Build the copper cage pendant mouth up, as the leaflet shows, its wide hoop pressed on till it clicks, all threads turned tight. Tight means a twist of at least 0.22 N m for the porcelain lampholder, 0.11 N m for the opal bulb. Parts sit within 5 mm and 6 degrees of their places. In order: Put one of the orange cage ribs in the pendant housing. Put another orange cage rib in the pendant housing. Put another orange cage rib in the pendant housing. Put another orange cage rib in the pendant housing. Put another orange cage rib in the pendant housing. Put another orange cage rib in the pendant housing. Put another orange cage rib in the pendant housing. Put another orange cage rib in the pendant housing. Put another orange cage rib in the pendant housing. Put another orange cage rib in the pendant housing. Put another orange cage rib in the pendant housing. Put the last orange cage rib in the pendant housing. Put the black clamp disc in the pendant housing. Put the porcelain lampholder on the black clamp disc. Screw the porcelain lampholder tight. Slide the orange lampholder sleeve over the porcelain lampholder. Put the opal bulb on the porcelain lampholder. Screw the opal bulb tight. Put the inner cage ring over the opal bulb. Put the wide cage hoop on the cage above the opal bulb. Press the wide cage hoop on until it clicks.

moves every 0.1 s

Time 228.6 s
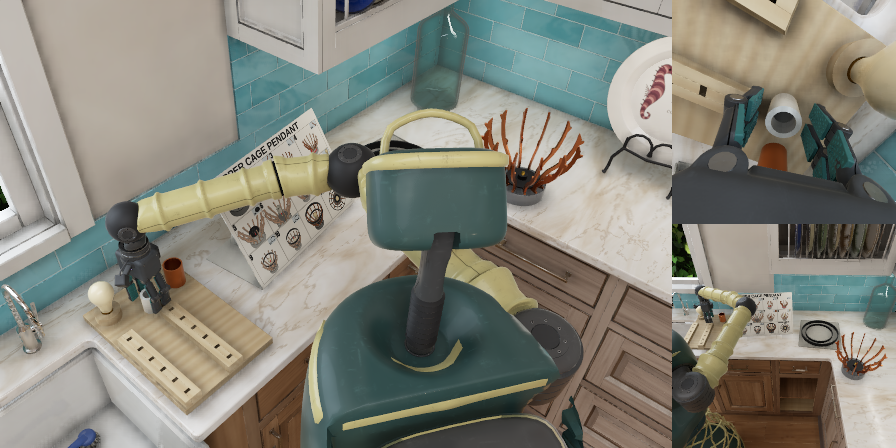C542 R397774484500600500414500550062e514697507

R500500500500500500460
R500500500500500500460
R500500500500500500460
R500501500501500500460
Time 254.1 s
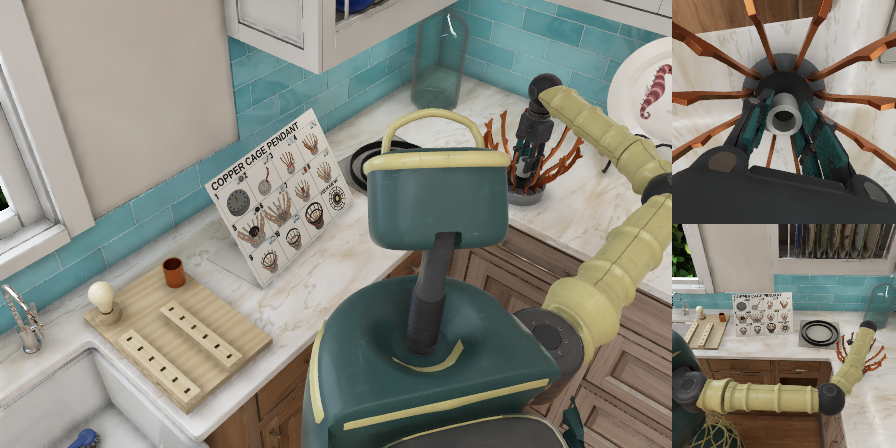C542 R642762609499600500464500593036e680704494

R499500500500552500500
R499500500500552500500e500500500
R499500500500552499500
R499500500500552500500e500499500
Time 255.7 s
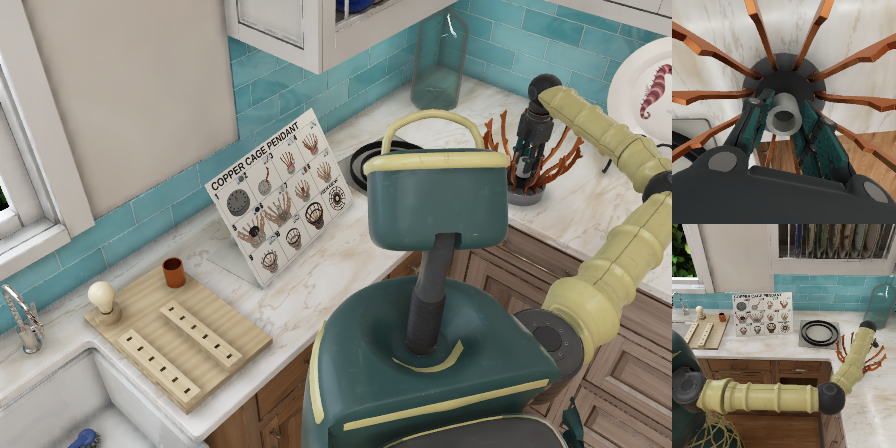C542 R642762609500600501537501407036e680702494

R499500500500552500500e499500502
R499500500500552500500
R499500500500552500500
R499500500500545500500e500499499
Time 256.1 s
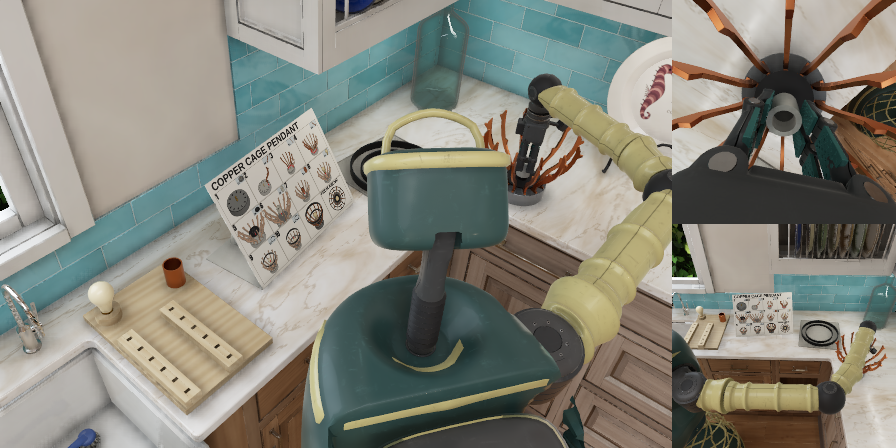C542 R642762609500600500462500408036e679701494

R499500500500534500500
R499500500500521500500
R499500500500509500500
hold
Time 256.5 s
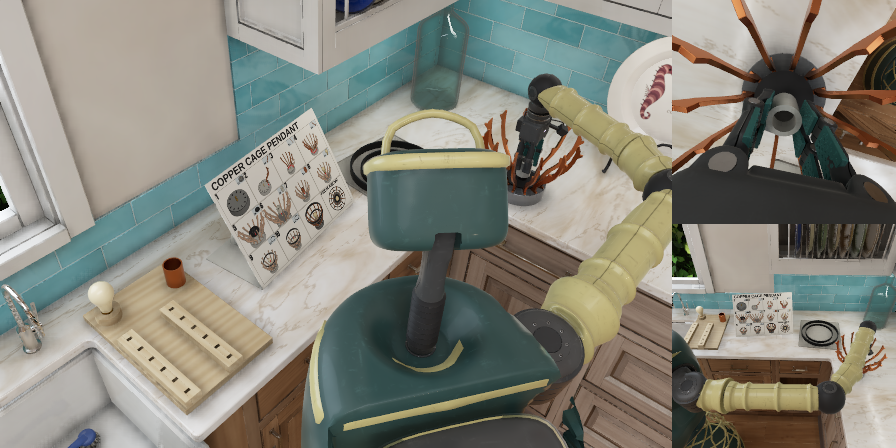C542 R642762609500600500439500421036e679701494

hold
R499500500500500500512
hold
hold
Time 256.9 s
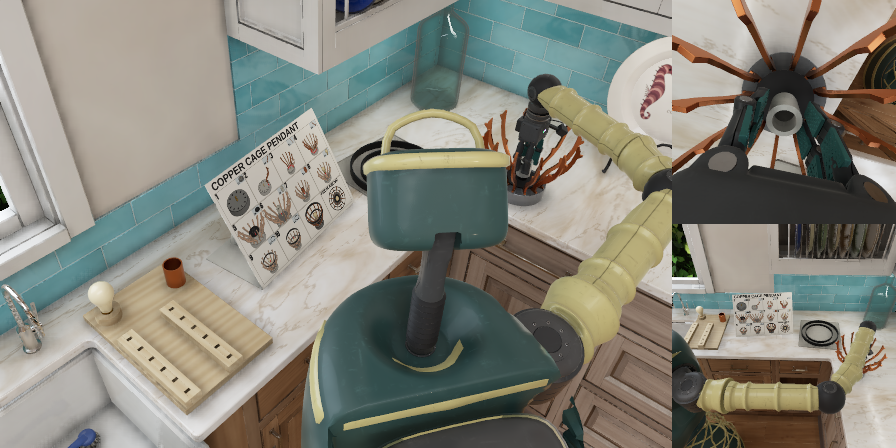C542 R641762609500600500439500421048e679701494

hold
R500498499500498500500
R500498499500490500500e501502499
R499499499500479500500
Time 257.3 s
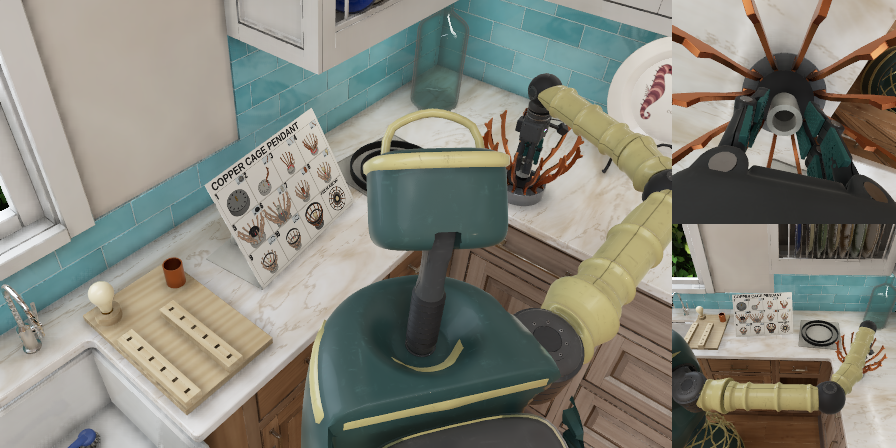C542 R642762609500600500447500415048e679701494

R499500499500465500500e501503499
R499499500500454500500
R499499500500450500500
R499499499500449500500e500503501
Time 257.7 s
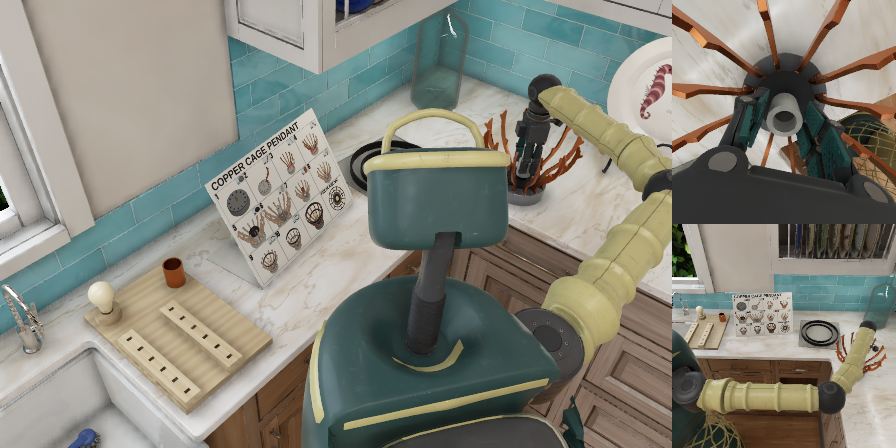C542 R642762609500600500512500401048e679701494

R499499499500448500500
R500500499500448500500
R499499500500448500500e500502500
R499499500500448500500
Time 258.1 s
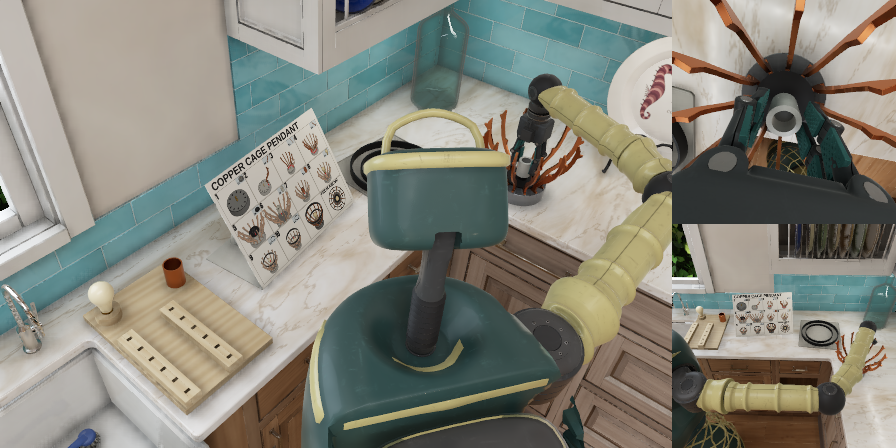C542 R642762609500600500579500439048e680702494

R499499499500448500500
R499498499500448500500e500503501
R499499499500448500500
R499500500500448500500
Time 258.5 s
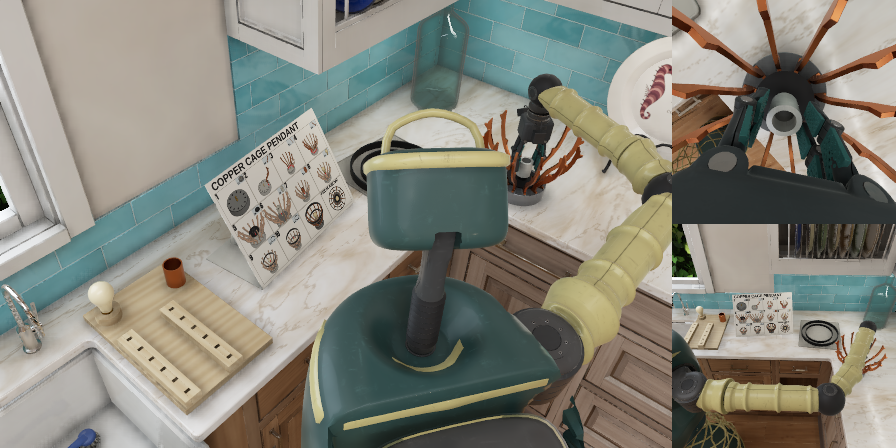C542 R642762609500600500599500512048e680703494

R499499500500448500500e500502500
R499499499500448500500
R500500499500448500500
R499499500500448500500e500500499
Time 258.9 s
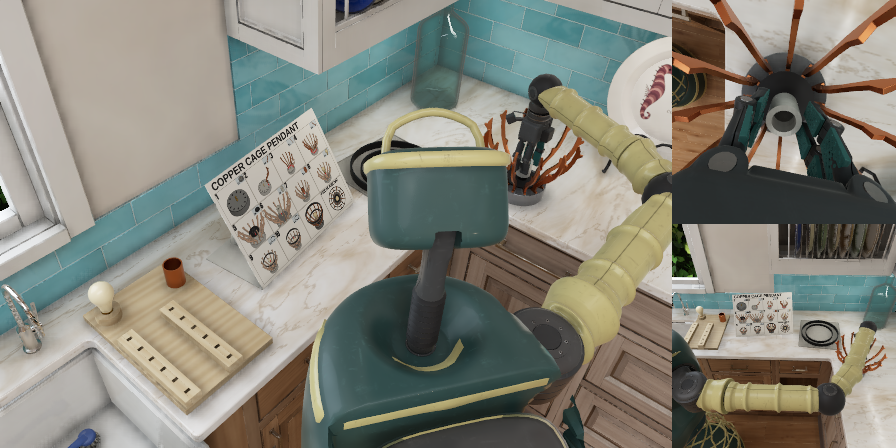C542 R642762609500600500562500579048e680703494

R499499500500448500500
R499499499500448500500e500501500
R499499499500448500500
R499499499500448500500e500503501
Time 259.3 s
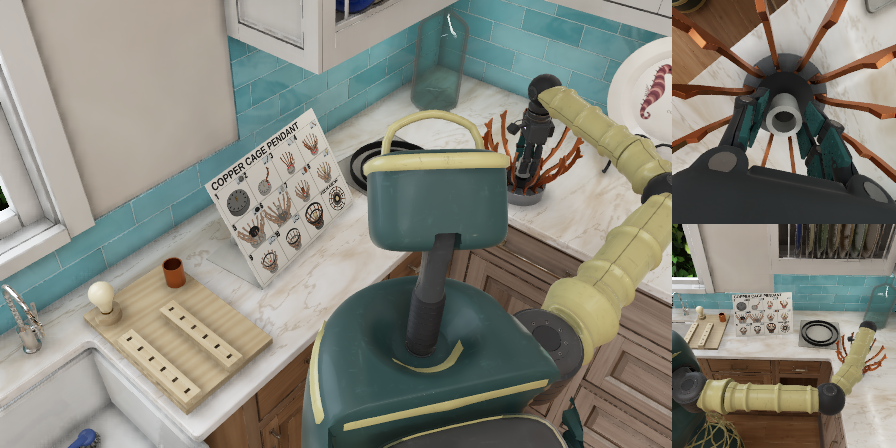C542 R642762609500600500488500599048e680703494

R499499500500448500500
R500500500500448500500
R499499500500448500500e500501499
R499498499500448500500
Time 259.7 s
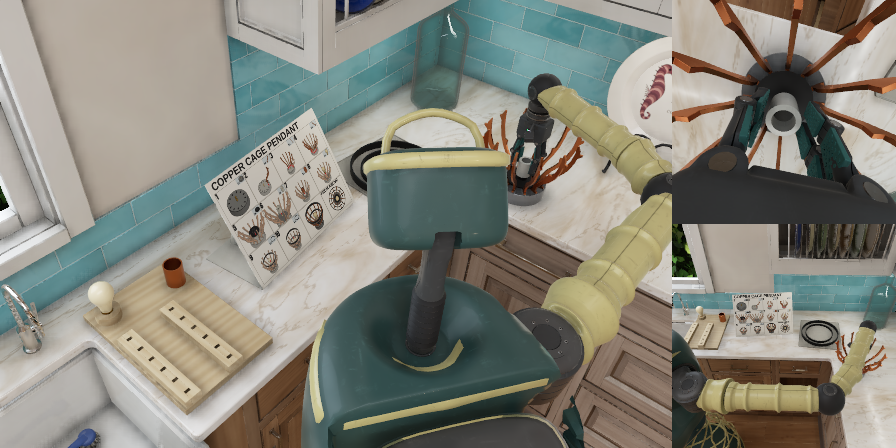C542 R642762609500600500428500569048e679704494

R499499499500449500500e501504499
R499499500500458501500
R499500499500470500460
R499499500500483500460
